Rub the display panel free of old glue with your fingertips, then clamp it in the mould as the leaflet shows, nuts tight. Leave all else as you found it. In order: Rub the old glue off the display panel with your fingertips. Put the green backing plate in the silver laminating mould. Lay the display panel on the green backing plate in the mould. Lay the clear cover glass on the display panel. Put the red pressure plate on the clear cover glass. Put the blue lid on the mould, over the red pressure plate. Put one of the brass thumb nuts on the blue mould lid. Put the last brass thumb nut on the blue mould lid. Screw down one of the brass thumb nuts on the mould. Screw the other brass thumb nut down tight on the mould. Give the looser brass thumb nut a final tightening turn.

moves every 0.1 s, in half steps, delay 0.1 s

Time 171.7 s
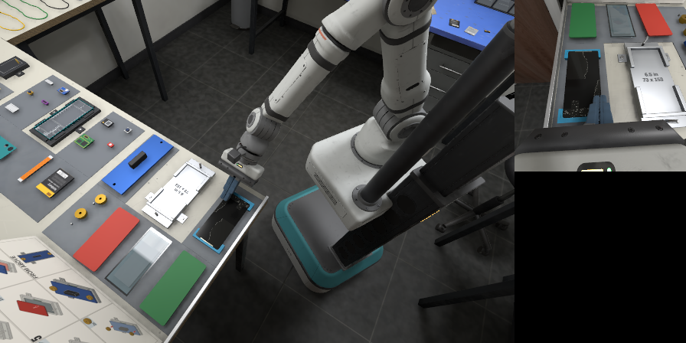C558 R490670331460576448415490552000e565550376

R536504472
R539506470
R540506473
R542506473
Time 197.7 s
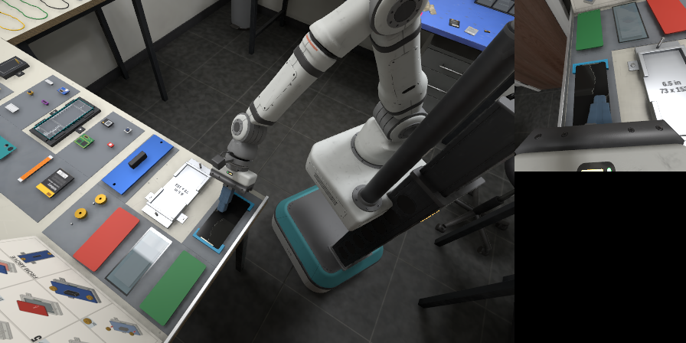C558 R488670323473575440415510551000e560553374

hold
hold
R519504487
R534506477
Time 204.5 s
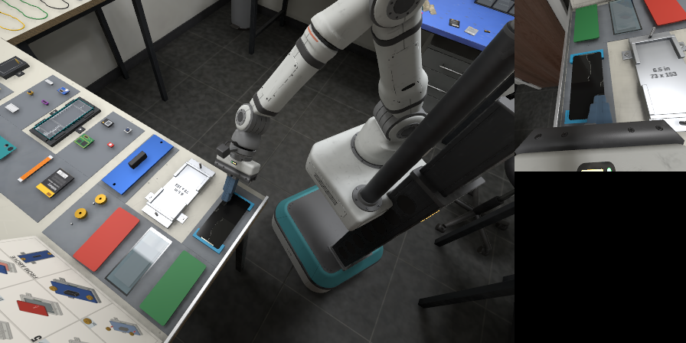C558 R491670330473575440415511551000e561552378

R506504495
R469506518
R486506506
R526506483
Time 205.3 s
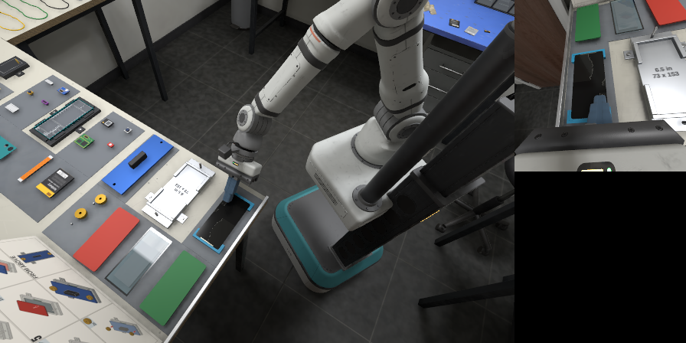C558 R491670331473575440415510551000e562552377

R511504491
R475506513
R487506507
R526506483
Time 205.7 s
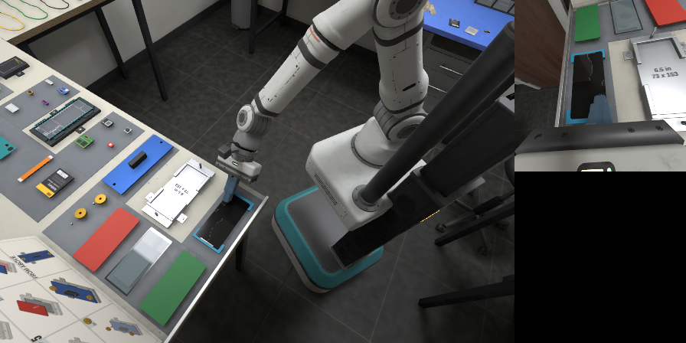C558 R491670331473575440415510551000e562552377

R511504491
R473506512
R486506506
R524506484
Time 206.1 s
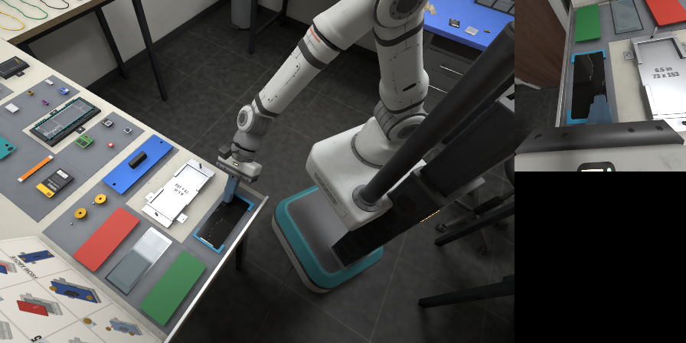C558 R491670331473575440415510551000e562552377

R511504491
R473506512
R486506506
R528506486
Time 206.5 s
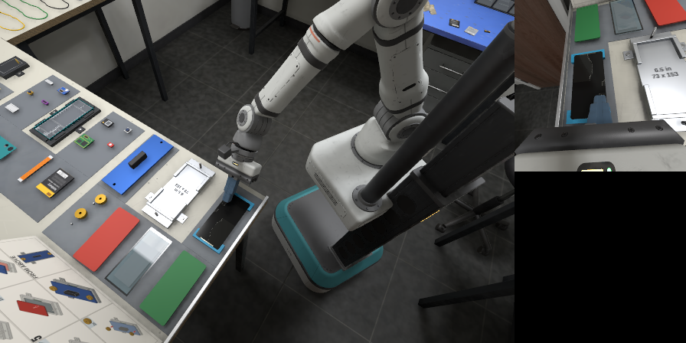C558 R490670331473575440415510551000e562552377

R520504502
R487506536
R498506527
R535506494
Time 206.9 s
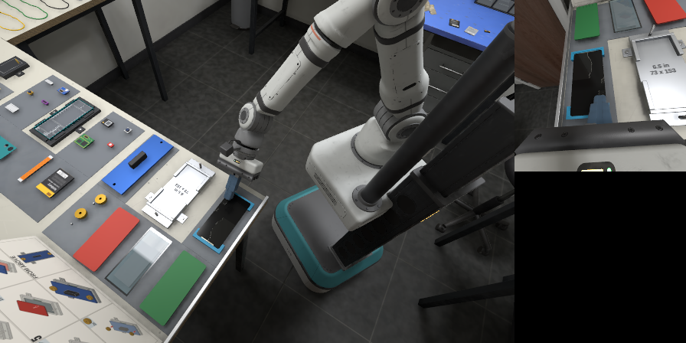C558 R492670333473575440415510551000e563551378

R518506495
R476506516
R487506508
R524506484
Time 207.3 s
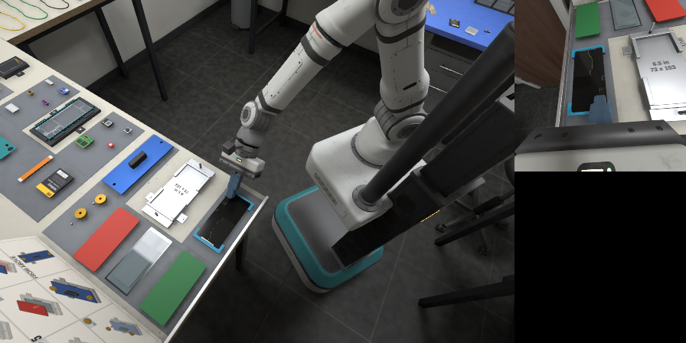C558 R493670334473575440415510551000e563551379

R511504491
R475506513
R487506507
R524506484
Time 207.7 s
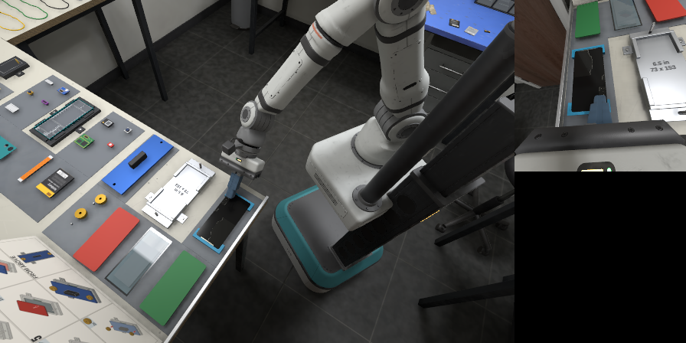C558 R493670334473575440415510551000e563551379

R511504491
R475506513
R487506507
R523506486
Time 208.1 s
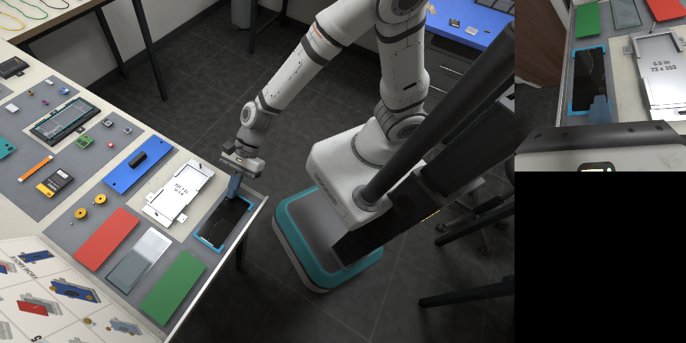C558 R493670334473575440415510551000e563551379

R514504490
R475506513
R486506506
R524506484
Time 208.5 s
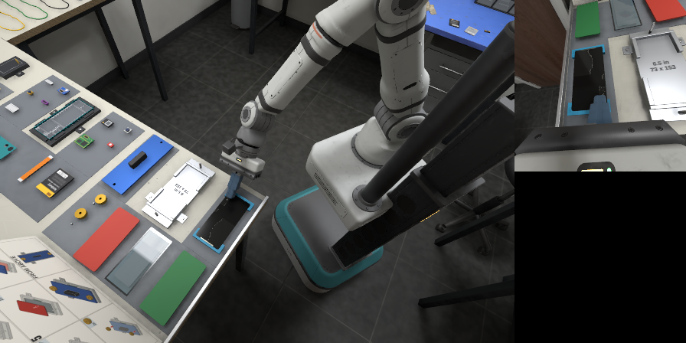C558 R493670334473575440415510551000e563551379

R511504491
R475506513
R486506506
R522506484
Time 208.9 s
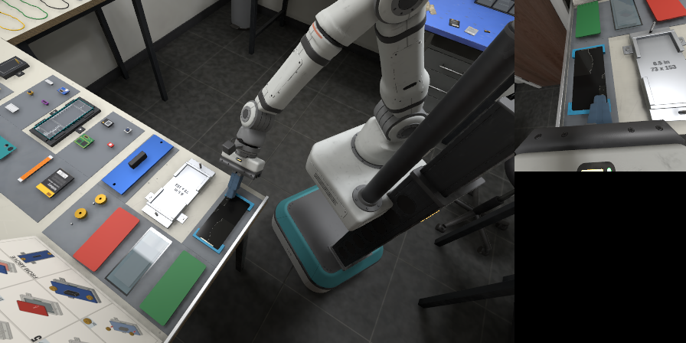C558 R493670334473575440415510551000e563551379

R511504491
R475506513
R487506507
R521506486
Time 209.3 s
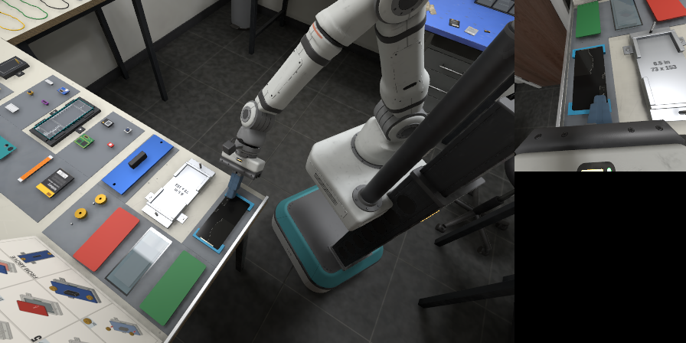C558 R493670334473575440415510551000e563551379

R511504491
R475506511
R486506506
R532506479
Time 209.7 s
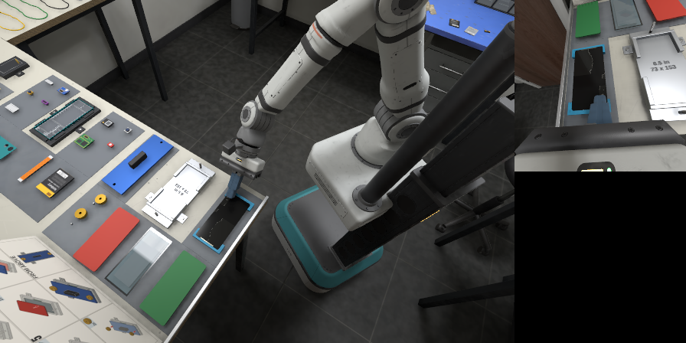C558 R493670334473575440415510551000e563551379

R561506461
R558506462
R534506477
hold
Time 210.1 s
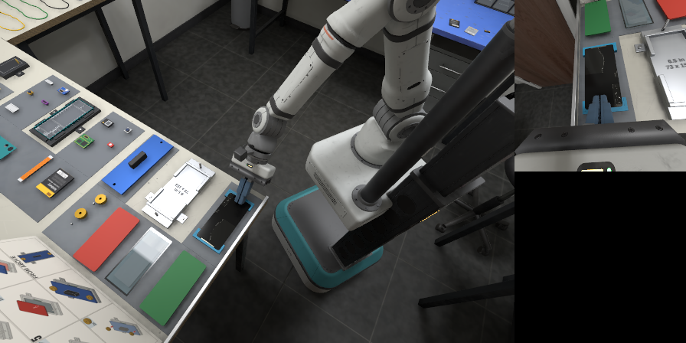C558 R501670329472575441415509552002e568549377

hold
hold
R505498497
R502494494
R483492486
